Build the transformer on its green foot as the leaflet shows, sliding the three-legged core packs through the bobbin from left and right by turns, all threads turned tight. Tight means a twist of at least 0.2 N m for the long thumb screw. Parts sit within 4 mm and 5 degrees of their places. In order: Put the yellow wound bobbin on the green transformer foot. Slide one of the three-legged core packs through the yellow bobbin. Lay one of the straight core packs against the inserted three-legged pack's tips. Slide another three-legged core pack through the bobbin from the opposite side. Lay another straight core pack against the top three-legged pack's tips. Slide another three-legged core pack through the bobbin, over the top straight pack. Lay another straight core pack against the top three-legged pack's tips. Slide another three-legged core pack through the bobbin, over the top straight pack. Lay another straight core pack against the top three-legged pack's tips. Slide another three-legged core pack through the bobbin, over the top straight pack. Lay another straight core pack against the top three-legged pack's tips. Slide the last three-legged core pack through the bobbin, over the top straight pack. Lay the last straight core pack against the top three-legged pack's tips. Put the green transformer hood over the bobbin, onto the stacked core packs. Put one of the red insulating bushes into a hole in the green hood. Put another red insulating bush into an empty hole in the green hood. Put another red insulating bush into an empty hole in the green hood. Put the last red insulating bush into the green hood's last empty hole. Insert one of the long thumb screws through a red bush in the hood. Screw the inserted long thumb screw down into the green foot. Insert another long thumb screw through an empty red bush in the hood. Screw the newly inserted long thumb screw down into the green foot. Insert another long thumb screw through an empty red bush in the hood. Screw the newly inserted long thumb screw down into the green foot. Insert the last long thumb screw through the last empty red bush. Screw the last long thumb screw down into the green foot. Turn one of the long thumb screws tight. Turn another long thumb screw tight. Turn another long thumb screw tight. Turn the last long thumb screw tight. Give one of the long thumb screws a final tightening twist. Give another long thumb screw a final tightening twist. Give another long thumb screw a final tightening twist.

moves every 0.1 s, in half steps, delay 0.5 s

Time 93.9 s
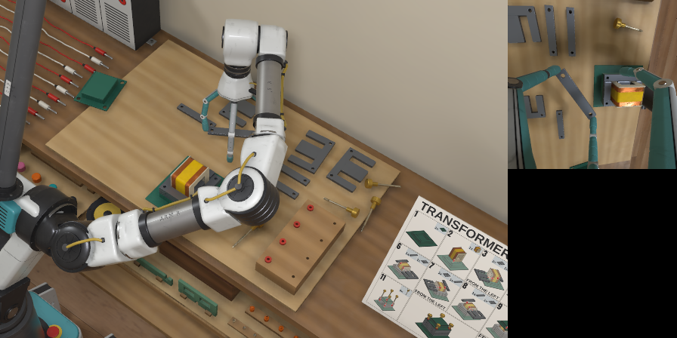C554 R507850524500598482415491448127t500428699i555532701m436539699e513803450

R483548430500434500500
R485574444500446500500
R484584459500458500500m508488501
R482570479498474501500
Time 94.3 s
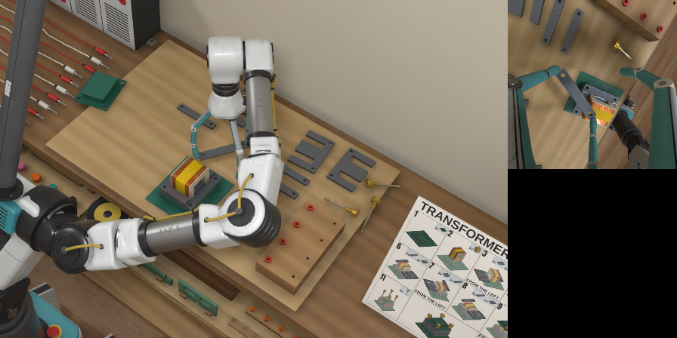C554 R505851511509598483445491417127t500428699i555532701m436539699e513804437

R481546494498486501500e511536494
R484522503
hold
hold
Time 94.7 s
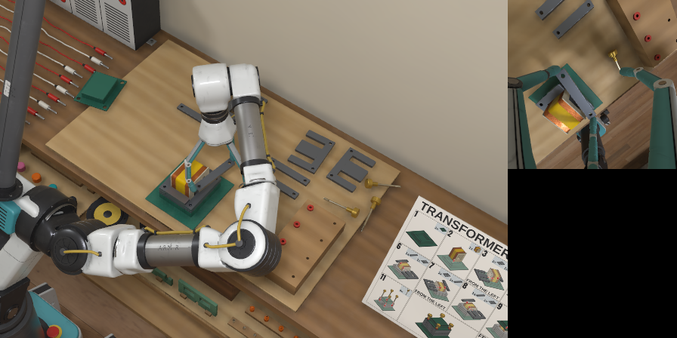C554 R504860500515598488480491402127t500428699i555532701m436539699e515814425

hold
R494496502
R490498508502500499500
R485498511501500497500
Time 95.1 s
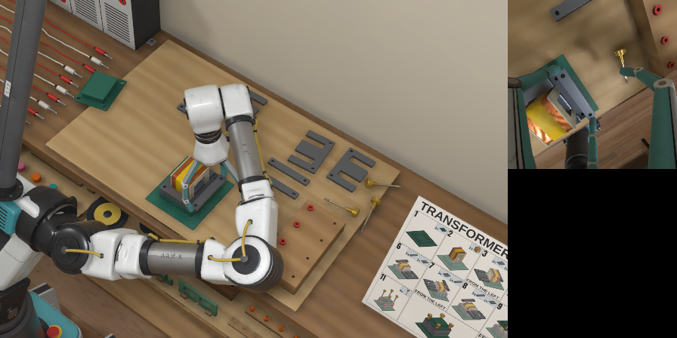C554 R501868499515598488489490401128t500428699i555532701m435539699e516817425

R483500512
R484500509501500497500
R489502506t500506501m507492501
Rt500502500m502497500
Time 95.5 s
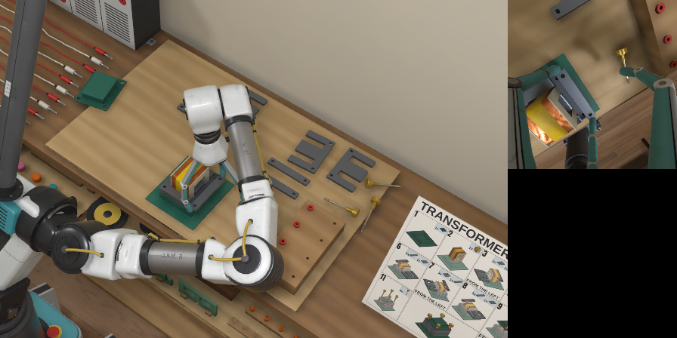C554 R501869499515598488489490401128t500428699i555532701m435539699e516817425

Rt500499500m499500500
Rt500499500i501501500m499501500
Rt500498500i502501500m499501500
Rt500498500i503502500m498501500
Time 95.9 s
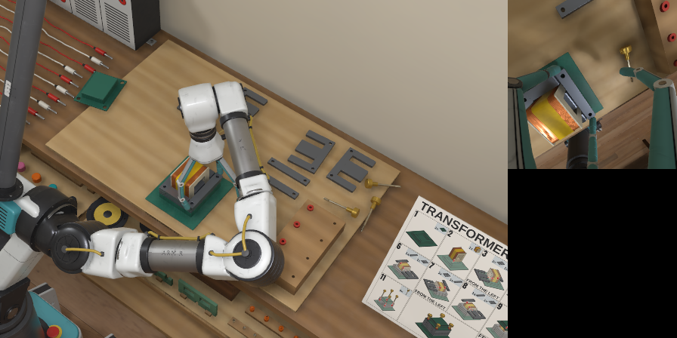C554 R499869501517598489489490401128t500428699i555532701m435539699e516816427

Rt500495500i508504500m495502500
Rt500494500i511506499m495502500
Ri510506499m497500500
Rm501499500
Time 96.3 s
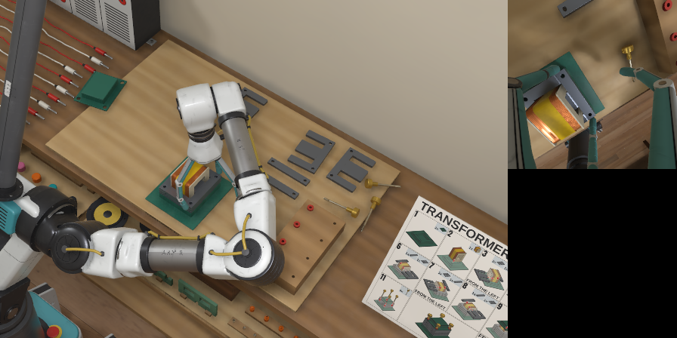C554 R499869501517598489489491401131t500426699i556532701m434540699e516816427

hold
Ri501501499m501499500
hold
hold
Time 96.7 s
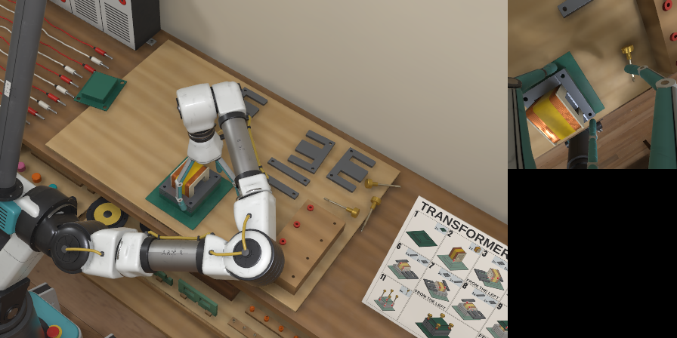C554 R499869501517598489489491401147t500420699i567538700m429542699e516816427

R499484498t500507500i496498500m506497500
R501464496t500512500i491495500m511494500
R501430497t500513500i489494500m511494500
R501404504500502500500t500513500i490494500m511493500e487460511
R503402533500510500500t500513500i489494500m511493500
R507420565501522502500t500513500i489494500m511493500
R513452601503534503500t500513500i490494500m511494500
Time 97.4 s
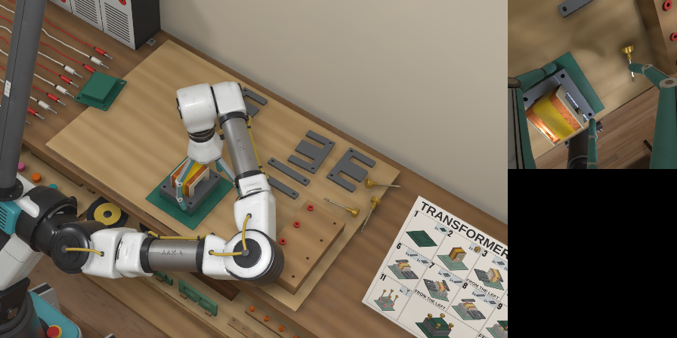C554 R499868501517598489489491401141t500424699i567539699m434539699e516816427

R515478621506542506500t500512500i490494500m511494500e493462599
R516494632506546506500t500512500i490494500m511494500e492470604
R518498635508548506500t500512500i490494500m510494500e490478609
R518498635508548504500t500505500i490494500m509495500e485482608
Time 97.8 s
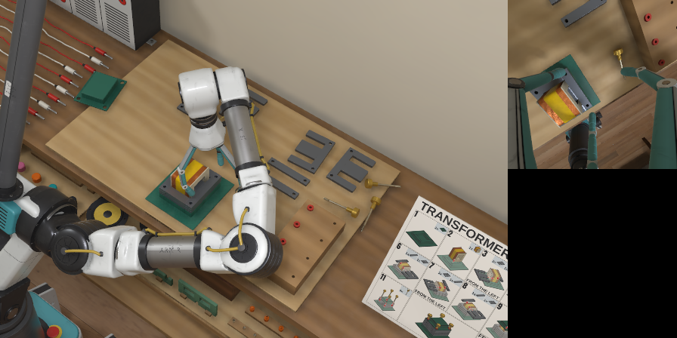C554 R500854503516598489486491401106t500442699i553531699m449529699e514807433

R518498635509548503500t500505500i496497500m504498500
R518498635511548501500i496497500m504498500
R516498636511548501500i497498500
R516498636511548501500t500506499i491495499m508495499
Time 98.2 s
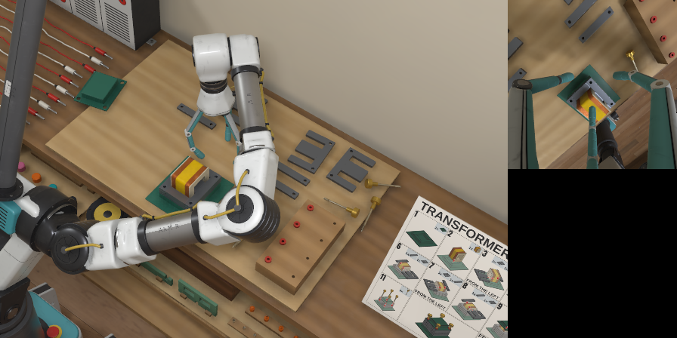C554 R502850524509599488462492408074t500459699i540523699m462522699e512801451

R515498634511548501500t500501500i499500500m501500500
R515500634511548501500t500499500i501501500
R516506630511546501500t500497501
R513534614510540499500
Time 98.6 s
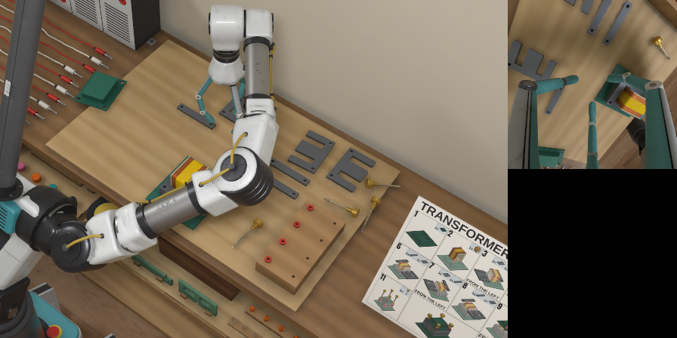C554 R506850548504599491437495423059t500465699i532518699m469518699e508798471

R511566589508532497500m499500500
R507596552506520498500e503546535
R503608522
R499592503
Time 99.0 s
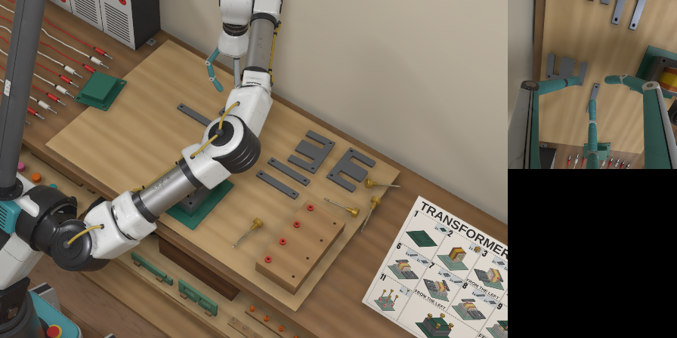C554 R509850572500600495417497444054t500466699i530517699m471517699e500800492

R497566497
R497536499
hold
hold
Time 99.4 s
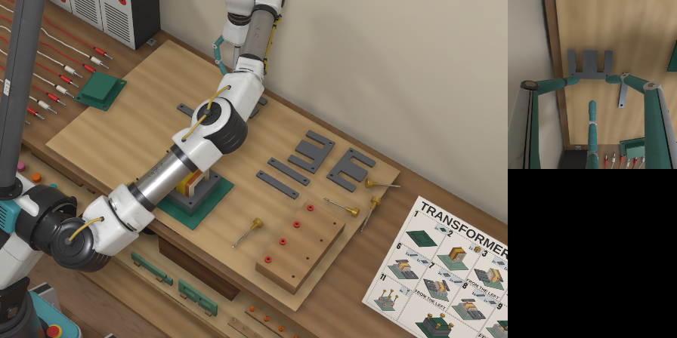C554 R511862587500600498409499459056t500466700i530517699m471517699e499807500

hold
R496502499
R495510497
R495520497
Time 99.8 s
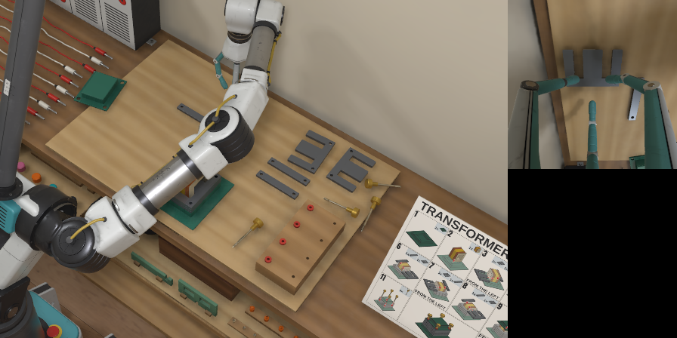C554 R511874587500600499409500460056t500466700i530517699m470517699e502810498

R497528497502500499500
R497530499
R497530499
R496524499
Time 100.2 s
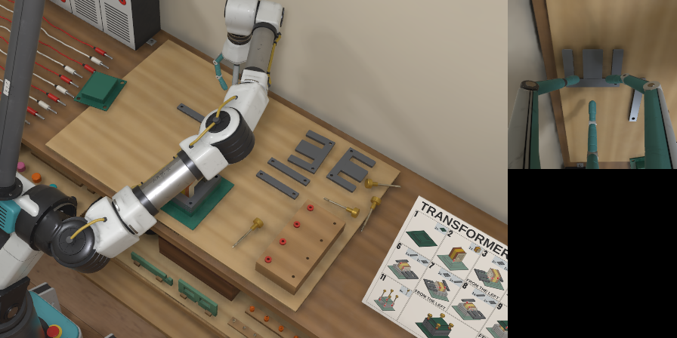C554 R511875587500600499409500460056t500466700i530517699m470517699e502810498

R497518499
R497510499
hold
hold
